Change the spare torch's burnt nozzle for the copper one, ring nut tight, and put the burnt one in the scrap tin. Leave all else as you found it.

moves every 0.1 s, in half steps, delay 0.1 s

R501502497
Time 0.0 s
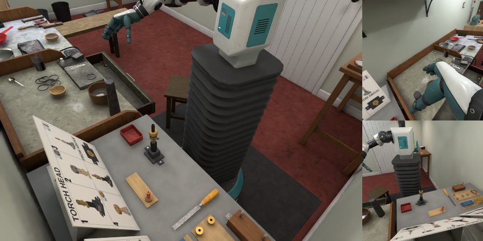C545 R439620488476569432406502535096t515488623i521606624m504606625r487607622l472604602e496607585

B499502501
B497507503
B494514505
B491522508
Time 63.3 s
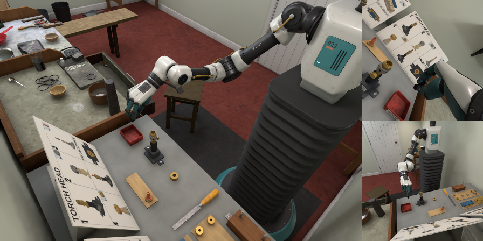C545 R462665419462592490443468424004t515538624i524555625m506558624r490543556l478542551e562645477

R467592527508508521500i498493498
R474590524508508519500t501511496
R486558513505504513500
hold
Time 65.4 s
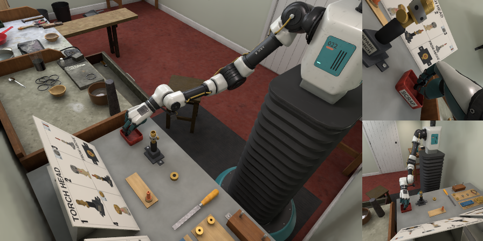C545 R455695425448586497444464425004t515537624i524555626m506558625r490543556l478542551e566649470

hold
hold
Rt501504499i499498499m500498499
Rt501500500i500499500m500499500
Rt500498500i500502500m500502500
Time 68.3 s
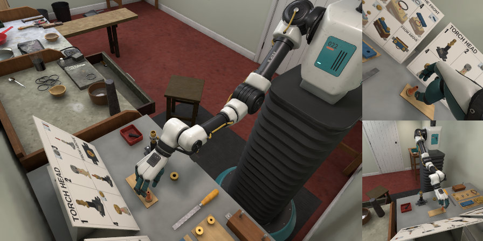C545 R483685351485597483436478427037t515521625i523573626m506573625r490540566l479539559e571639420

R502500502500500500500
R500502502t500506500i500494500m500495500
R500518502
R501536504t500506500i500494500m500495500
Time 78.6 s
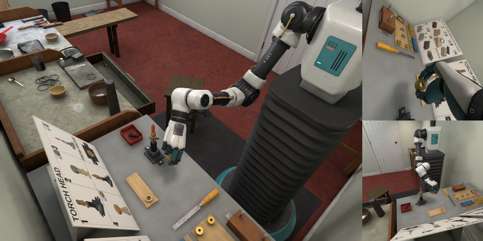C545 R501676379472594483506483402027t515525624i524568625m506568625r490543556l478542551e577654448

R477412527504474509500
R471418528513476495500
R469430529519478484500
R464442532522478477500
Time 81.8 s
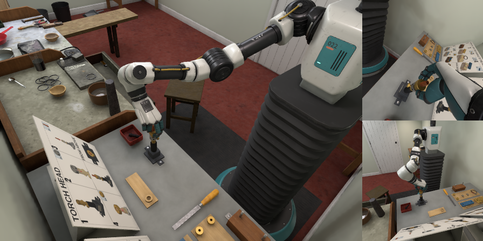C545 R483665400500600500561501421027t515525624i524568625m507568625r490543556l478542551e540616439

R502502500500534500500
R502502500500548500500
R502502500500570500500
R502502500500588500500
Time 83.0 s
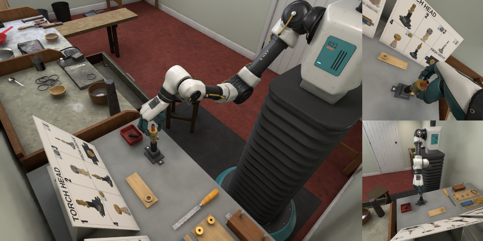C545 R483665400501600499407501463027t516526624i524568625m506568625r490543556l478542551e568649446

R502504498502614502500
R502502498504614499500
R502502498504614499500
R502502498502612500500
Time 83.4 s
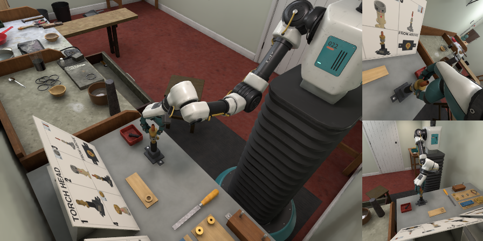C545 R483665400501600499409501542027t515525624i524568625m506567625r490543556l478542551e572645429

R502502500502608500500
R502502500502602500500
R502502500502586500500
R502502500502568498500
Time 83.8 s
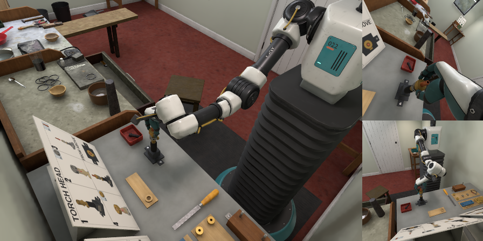C545 R483665400499600499462500593027t515525624i524567625m506568625r490543556l478542551e563631418

R502502500500558498500
R502500500500554498500
R502500500500538500500
R502500500500518500500
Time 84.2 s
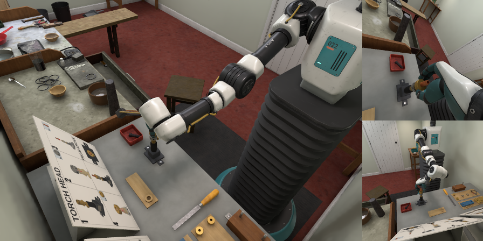C545 R483665400500600500502500600027t515525624i524567625m506568625r490543556l478542551e554614413

hold
hold
Rt502512498
R502502498500494500500t501505499i500498499m500497499
R502502498500476500500t500499500i500501500m500501500
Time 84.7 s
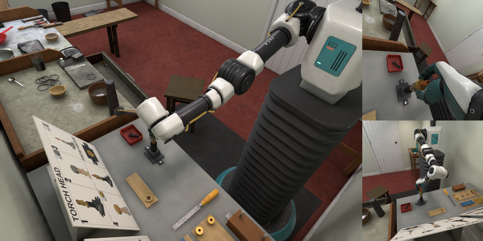C545 R483665400500600500506500600027t515525624i524567625m506568625r490543556l478542551e552610412

R504502497500458500500t500498500i500503500m500503500
R504502499500448500500t500496500i500504500m500504500
R504500499500444500500
R502500500500428500500t500498500i500503500m500502500r500500501l500500501
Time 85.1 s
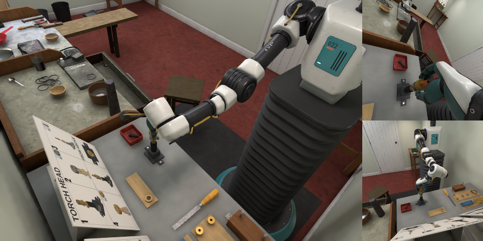C545 R483666399501600500481500598033t515523624i524571625m506571625r490543556l478542551e557622415

R504502499500412500500t500499500m500501500r500500503l500498504
R504502501500398500500m501501500r500499503l501497504
R504500501500392502500t500499500r500498506l500499504
R502500502500390502500r500498505l500500503
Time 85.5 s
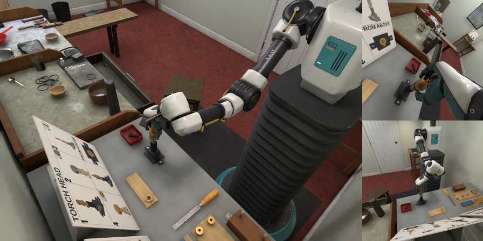C545 R483666399501600500429501570037t515521624i524574625m506573625r490542559l478540554e568638422

R502502502500388500500r500500504l500500503
R502500502500388500500r500500502
R502500502498388500500r500500502l501500502
R502500500498390500500
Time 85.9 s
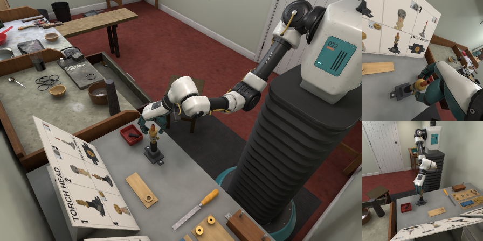C545 R483666400501600501400501498038t515520624i524574625m507573625r490541564l478539558e573648436

R500502500498388500500
R500500500500388498500l500500501
R500500500500388498500
R500500500498388498500
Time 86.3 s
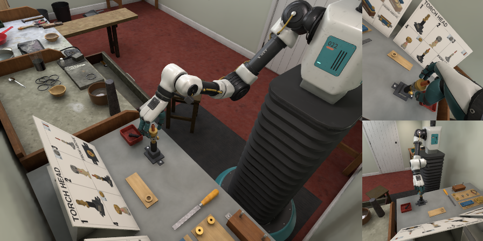C545 R483666400500600501432501427038t515520624i524574625m507573625r490541565l479540559e564647452

R500500500498388498500
R500498500500394498500
R500498500500402498500
R502500500499412496500
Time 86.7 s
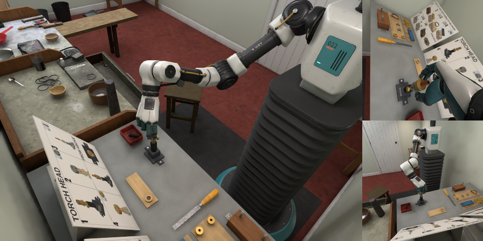C545 R483666400499600501504501400038t515520624i524574625m507573625r490541565l478539559e550636454

R502498500500432498500
R502498498500450500500
R502500500500458500500
R502500500500458500500
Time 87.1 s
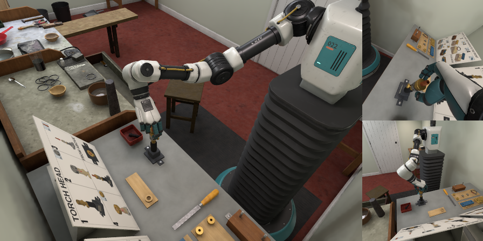C545 R483666400500600500552500415038t515520624i524574625m507573625r490541565l478539559e542622443

R502500500500460500500
R504498499500474500500
hold
hold
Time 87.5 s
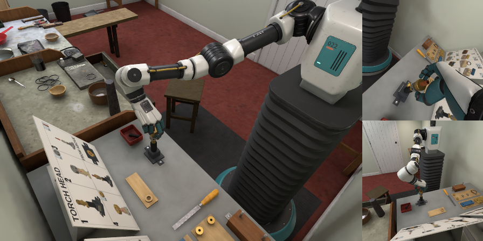C545 R483665400500600499572499431038t515520624i524574625m507573625r490541565l478539559e538609435

hold
hold
R502502498t500504500i500495500m500495500
hold
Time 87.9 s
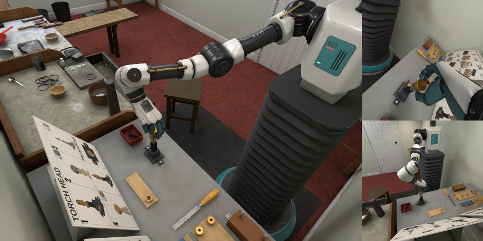C545 R483665400500600500573500431038t515520624i524574625m507573625r490541565l478539559e538609435

R502500500500502500500i500495500m500495500
R502500500t500503500i500495500m500495500
Rt500499500i500499500m500499500
R502500500500504502500t501505499i499498499m500497499l501500499
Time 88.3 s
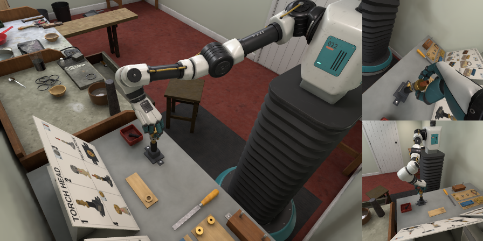C545 R483666400500600500572500431030t515524624i524569626m507568626r490541565l478539559e538609435

R500502502502520502500t501511498i499495499m500495498r500500497l501500497
R500502502502534500500t501514497i499494498m499494497
R502500502500542500500t501512497i499493498r500500497l500500497
R502502500498544500500t502512497i499491498m500491497r500500497l500500498
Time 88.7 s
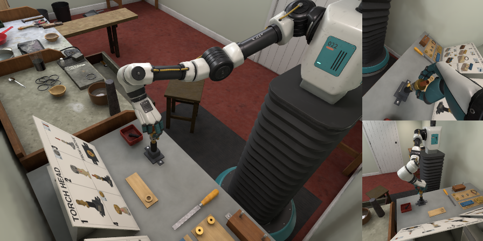C545 R483666400500600501563501422028t515526624i524569625m506568625r490541563l479540557e540616439

R502500500498548500500l501501498
R502500500500566500500m500492498r500500497l501501498
R504502501500584500500
R504502501500598500500r500501497l500500498
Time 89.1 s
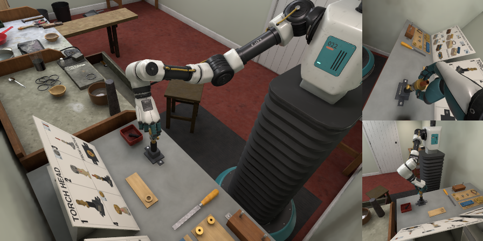C545 R483666400500600501530501405027t515526624i524568625m507568625r490541560l479540554e545629449

R504502499500606500500
R504502499500610502500l500500498
R504502499500610502500
R504502497500612500500r499501499l500501499
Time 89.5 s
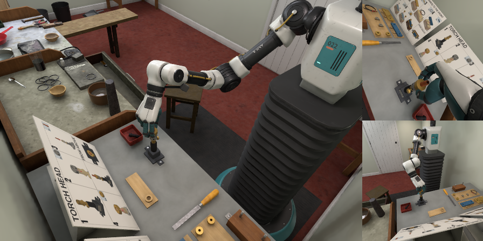C545 R483666400500600500459500409027t515526624i524568625m506568625r490541557l479540552e558643456

R504502497502610500500
R504502497502610500500
R504502497502610502500
R504502497504612501500
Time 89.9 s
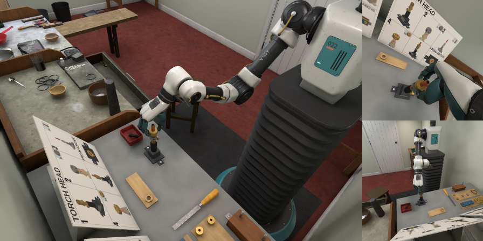C545 R483666400501600499406501466027t515525624i524568625m506568625r490542557l478541551e570649444

R504502497504612499500
R501502496502612500500
R501502496502610500500
R503502495502610500500
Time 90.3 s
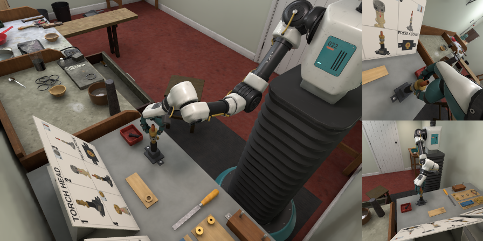C545 R483666400500600499410501543027t515525624i524567625m506567625r490542557l478541551e572644428

R503502495502608498500
R504500497502594498500
R502500498502576498500
R501500496502564498500
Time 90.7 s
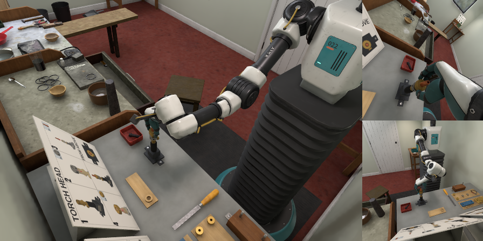C545 R483666400500600499463501593027t514525624i524567625m506567625r490542557l478541551e561629417

R501500496502556498500
R504500497502538498500t505513497i499494498r500501499
hold
hold
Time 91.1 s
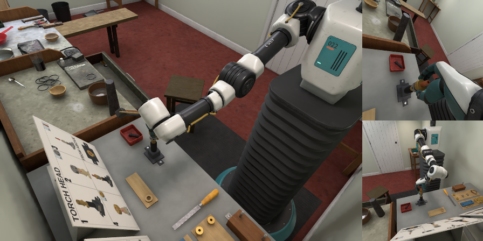C545 R483666400500600500502500600027t513525624i524567625m506568625r490542556l478541551e553612413

hold
R502500498500498500500t503511498i499495499m500494498
R502500498500494500500t501504499i500498499m500498499
R501500496500474500500t500499500i500501500m500501500
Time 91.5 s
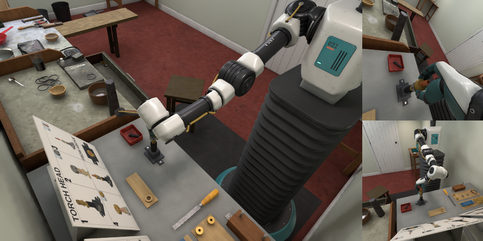C545 R483666400500600500503500600027t515525624i524567625m506568625r490543556l478541551e552612412

R502500498500452498500t500497500i500503500m500503500
R504500497500442498500t500496500i500504500m500503500
R506500499500434500500m500502500
R506502499500416500500t500499500
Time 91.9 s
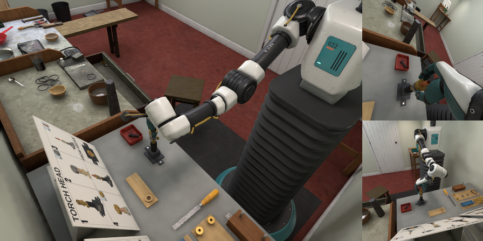C545 R483666399501600499476501597033t515522624i524571625m506571625r490543556l478541551e558623415

R504502501500400500500m500502500r500500501
R504500501500394502500t500499500i500501500r500499502l501498503
R504500501500392502500r500498506l500498505
R502500502500390502500r500499504
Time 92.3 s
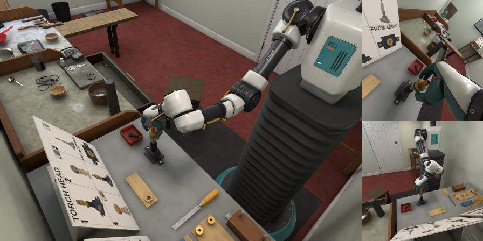C545 R483666400501600499421501561037t515521624i524572625m506573626r490542557l479541552e569640424

R500500500500390500500r500497504
R502502500500390500500r500498503l501500502
R502500500500390500500t501500501r500499503
R502500500498390500500l500500502
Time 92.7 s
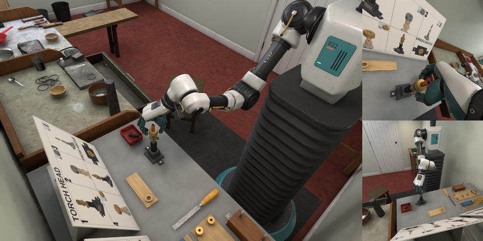C545 R483666400501600501401501487038t514520624i524573625m506574626r490539563l478539556e572649438

R500500500498390500500r500501502l500500502
R500500500498388498500
R500500500500388498500
R500500500500390498500
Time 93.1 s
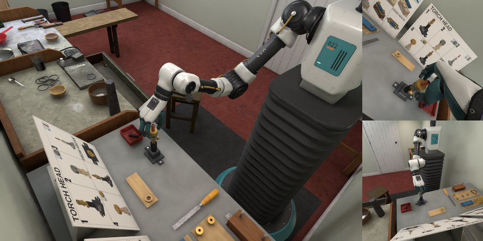C545 R483666400499600501440501420038t515520625i524573625m506574626r490540566l478539559e562646454

R500500500500392498500
R500498500497398496500
R500498500499402496500
R502498498500422498500
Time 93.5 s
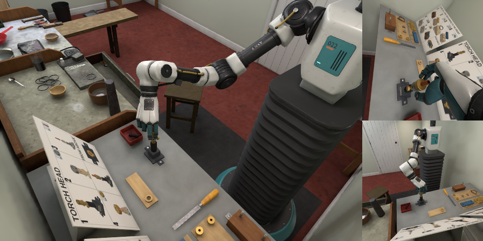C545 R483666400499600501513501401038t515520625i524573625m506574626r490540566l478539559e549634452

R504498497500442500500
R502500500500454500500
R502500500500458500500
R502498500500458500500
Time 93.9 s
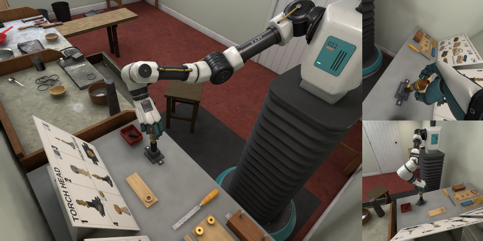C545 R483666400500600500556500417038t515520625i524573625m506574626r490540566l478539559e541620441

R504498499500470500500
hold
hold
hold
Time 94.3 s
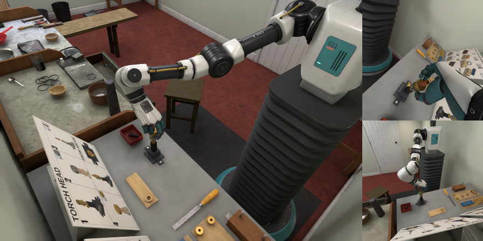C545 R483666400500600500572500431038t515520625i524573625m506574626r490540566l478539559e538609435

hold
Rt500504500i499498501m500496500
Rt500506500i499496501m500494500
R502502500500502500500t500506500i500495500m500494500
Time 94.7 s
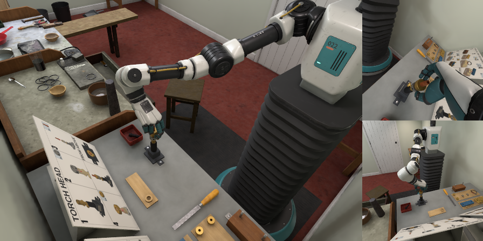C545 R483666400500600500572500430037t515521625i524573625m506573626r490540566l478539559e538609435

Rt500505500i500493500m500494500
Rt500505499i500497499m500498499
R500500500500504502500t500511497i499496499m500496498r500500498l501500498
R500502500500520502500t501516496i499494498m500494497r500500497
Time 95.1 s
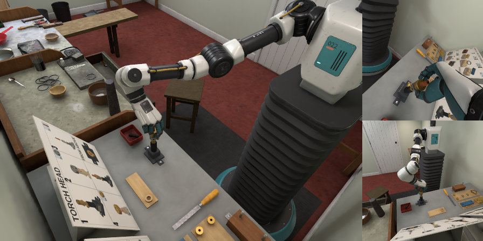C545 R483666400500600500571500430029t515524625i524568626m506568626r490540566l478539559e538609435

R502502502500536500500t501514496r500500497l501500497
R502500502500544500500t501514496i499491498m500491497r500500497
R502500500500546500500r500500497l501500498
R502500500500552500500r500500497l500500498
